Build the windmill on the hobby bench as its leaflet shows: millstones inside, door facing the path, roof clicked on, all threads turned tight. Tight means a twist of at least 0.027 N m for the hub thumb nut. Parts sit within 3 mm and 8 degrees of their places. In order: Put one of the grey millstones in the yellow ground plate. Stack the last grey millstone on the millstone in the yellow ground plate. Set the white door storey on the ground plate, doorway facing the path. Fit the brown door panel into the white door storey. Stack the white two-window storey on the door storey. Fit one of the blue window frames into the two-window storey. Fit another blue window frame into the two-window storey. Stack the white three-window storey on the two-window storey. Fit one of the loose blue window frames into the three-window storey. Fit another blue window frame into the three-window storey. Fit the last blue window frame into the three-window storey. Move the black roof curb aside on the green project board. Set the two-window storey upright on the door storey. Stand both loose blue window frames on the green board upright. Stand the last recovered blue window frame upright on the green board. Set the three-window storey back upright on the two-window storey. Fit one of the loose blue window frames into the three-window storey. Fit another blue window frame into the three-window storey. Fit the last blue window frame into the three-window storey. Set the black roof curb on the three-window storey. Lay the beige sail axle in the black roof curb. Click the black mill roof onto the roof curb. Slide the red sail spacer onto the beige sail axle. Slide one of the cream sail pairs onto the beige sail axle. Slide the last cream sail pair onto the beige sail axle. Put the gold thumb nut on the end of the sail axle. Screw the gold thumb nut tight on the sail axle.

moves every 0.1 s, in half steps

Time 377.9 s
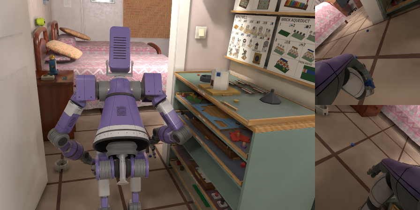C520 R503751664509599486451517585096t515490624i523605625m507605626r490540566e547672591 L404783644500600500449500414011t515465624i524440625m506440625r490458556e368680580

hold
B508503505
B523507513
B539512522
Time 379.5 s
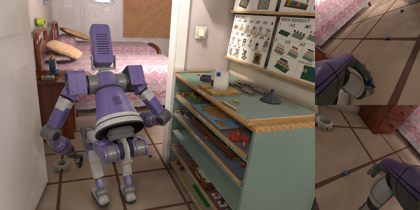C520 R455751713513599489426517566096t515490624i523605625m507605626r490540566e521672654 L367783663500600500479500402010t515465624i524440625m506440625r490458556e352680592

B526492563
B522493554
B516495540
B509497523
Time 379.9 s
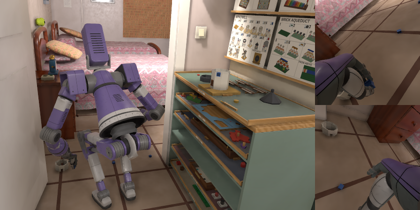C520 R438751722515599491418517554096t515490624i523605625m507605626r490540566e510672676 L358783660500600500493500400010t515465624i524440625m506440625r490458556e354680587

hold
hold
hold
hold
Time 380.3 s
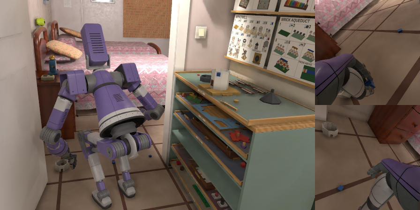C520 R437751722514599491418517554096t515490624i523605625m507605626r490540566e509672677 L358783660500600500494500400010t515465624i524440625m506440625r490458556e354680586

hold
R494518497502500502500t500508501i500493501m500495500
R489538492503500505500t500513501i500488501m500489500
R484554489503500505500t500513500i500487500m500489499
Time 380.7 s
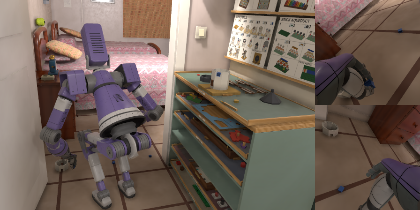C520 R436756721513599492417515554082t515499625i523595626m507598626r490540566e508673676 L358783660500600500494500400010t515465624i524440625m506440625r490458556e354680587

R482558489503500507500t500510500i500490500m500489500
R482560487505498507500t500510500i500490500m500488500
R482562487505500507500t500513500i500489500m500488500
R482562487505500507500t500512500i500490500m500488500
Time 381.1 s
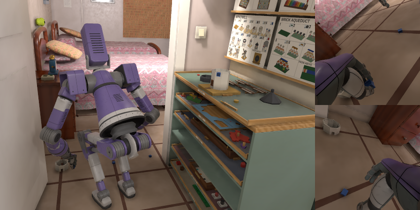C520 R432769719508600495417509554055t515513625i523582626m507583625r490540566e501678674 L358783660500600500494500400010t515465624i524440625m506440625r490458556e354680587

R482562489505500507500t500499500i500498500m500496500
R484562487503500507500t501503500i500498500m500497500r500500499
R482560487503500507500t500499500i500498500m500498500r500500499
R482560489505500507500t500504500i500495500m500495500r499500500
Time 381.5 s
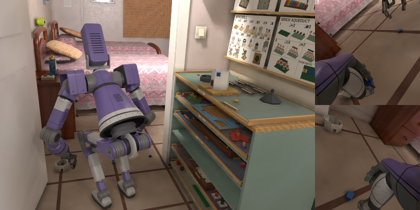C520 R428782716503600498416504554048t515515625i523578626m507578625r490540565e494683674 L358783660500600500494500400010t515465624i524440625m506440625r490458556e354680587

R484558489505498507500t500500499i500499500m500499500r500500501
R489548492t500505499i500498499m500498499r500500499 Lt500489496r500499500
R493540495502500502500t500502500i500498500m500498500r501500500
R494536497t500502500m500498500
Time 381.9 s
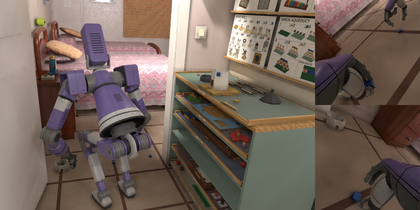C520 R425792715501600500416500554042t515518624i523575625m507575625r490540565e486686677 L358783660500600500494500400010t515465624i524440625m506440625r490457556e354680587

R498534498t500505500i500496500m500497500r500500499
R500522500t500501500i500499500m500499500r499500500
hold
Rr500500501
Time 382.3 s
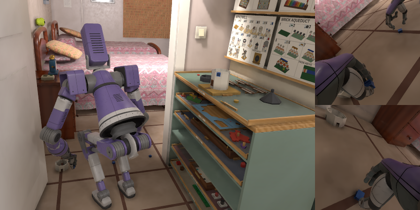C520 R425796715500600500416500554039t515520624i523574626m507574625r490540566e482688680 L358783660500600500494500400010t515465624i524440625m506440625r490457556e354680587

hold
R502502500t500502500i500497500m500498500
R502514500i500498500m500499500
R502526500500500502500t500507499i500496499m500497499r500500498
R502534498t500500501i500499500m499500500r500500501
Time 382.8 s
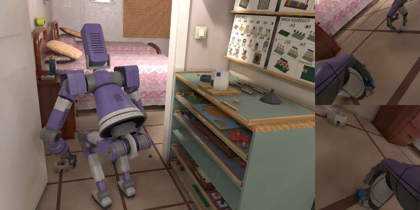C520 R425799715500600500416500554032t515524624i523570625m507572625r490540565e480688682 L358783660500600500494500400010t515465624i524440625m506440625r490457556e354680587

R502534500t500504500i500497500m500498500r500500499
R500530500t500499501i500501501m500499501r500500501
R500520500
R500510500i500501500
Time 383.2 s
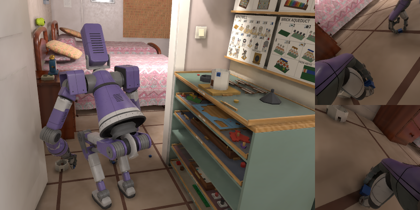C520 R426805715500600500416500554032t515523625i523571626m506571625r490540566e473690687 L358783660500600500494500400010t515465624i524440625m506440625r490457556e354680587

Rt500499500
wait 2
Rt500506500i500495500m500495500
hold
Rt500506500i500494500m500495500
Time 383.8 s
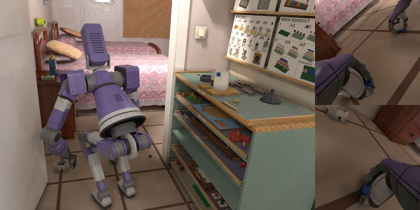C520 R426805715500600500416500554025t515527625i523567626m506567626r490540566e472690687 L358783660500600500494500400010t515465624i524440625m506440625r490457556e354680587

Rt500506500i500494500m500495500
Rt500505500i500494500m500495500
Rt500501500i500494500m500494500
Rt500505498i500498499m500498499
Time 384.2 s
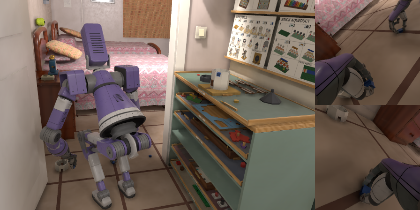C520 R425805715500600500416500554018t515529625i524562626m506562626r490540566e472690687 L358783660500600500494500400010t515465624i524440625m506440625r490457556e354680587

Rt501510497i500497498m500497498r500500498
Rt502515495i499496498m500497497r500500497
Rt501513496
R498494500i499494499m499494498r500500497
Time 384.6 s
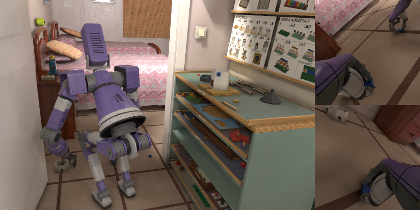C520 R426805715500600500416500554017t515532624i524563626m507564625r490540563e472690687 L358783660500600500494500400010t515465624i524440625m506440625r490457556e354680587

R498484500t501511497i499493498r500500497
R500468500
R502448500r500500497
R502432500
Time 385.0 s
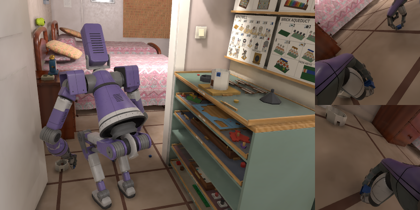C520 R426797715500600500416500554017t515531624i524563626m506563625r490540560e480688682 L358783660500600500494500400010t515465624i524440625m506440625r490457556e354680587

R500426500
R500426502r500501498
R500430500
R500448500
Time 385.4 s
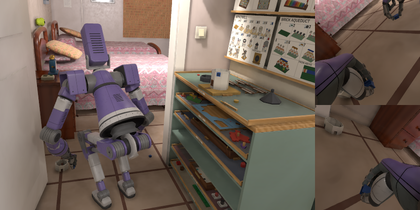C520 R426782715500600500416500554017t515531624i524563626m506563625r490541557e491684673 L358783660500600500494500400010t515465624i524440625m506440625r490457556e354680587

R500476500r500501498
hold
hold
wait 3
R500496500 L500498500
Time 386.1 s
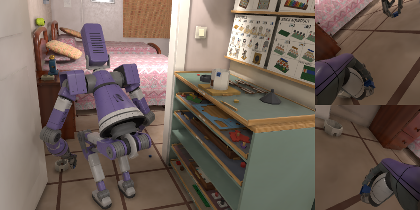C520 R426780715500600500416500554017t515531624i524563626m506563625r490542556e493683672 L358783660500600500494500400010t515465624i524440625m506440625r490457556e354680587

R500492500e499494494 L500492500t501490497m500506497e500492498
R500484500e501488494 L500484500e498486498
R498476498e503482496 L500476500e499480496
R500470500e504476499 L500470500e499474494
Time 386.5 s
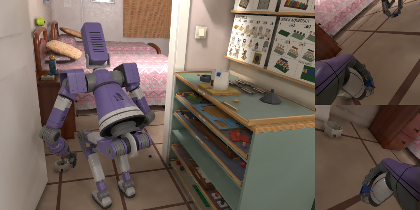C520 R425777715500600500416500554017t515531624i524563626m506563625r490542556e493681671 L358780660500600500494500400010t515465624i524440625m506440625r490457556e354678586

R500464500e504470499 L500462498e501468494
R500456502e507464497 L500456500e501462494
R500448502e507460497 L498450502e499458492
R500442502502500500500e509456495 L498444502e500454490
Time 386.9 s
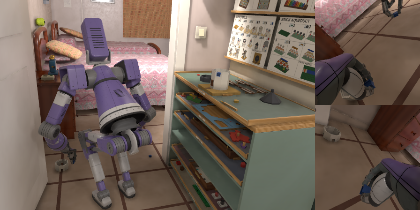C520 R425768715500600500416500554017t515531624i524563626m506563625r490542556e495673671 L358771660500600500494500400010t515465624i524440625m506440625r490457556e354670584

R500448502e507458497 L500448500e499456492
R498454500e502460498 L500452502e498456498
R498460500e500460500 L500458502502500500500e500458502
R498456502e500458500 L498456502e500456500
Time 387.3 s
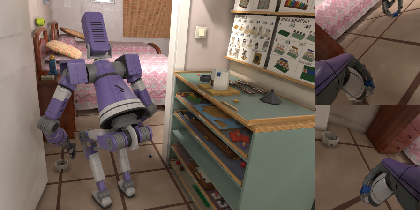C520 R425758715500600501416499554017t515531624i524563626m506563625r490542556e495665670 L358761660500600501494501400010t515465624i524440625m506440625r490457556e354661583

R500456502e500456502 L500456502e500454502
R500458500e500456502 L500458500e499456504
R500454500e500454502 L500456500e499452504
R500452500e500454500 L500454500e500452502
